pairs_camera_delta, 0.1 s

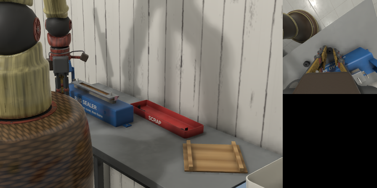R -270 36 1564, 0 95 32, -19 -32 93, 24. Camera 576, 0 -94 -33

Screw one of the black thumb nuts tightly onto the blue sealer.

position x=+0 y=-5 z=-2 grip=-4
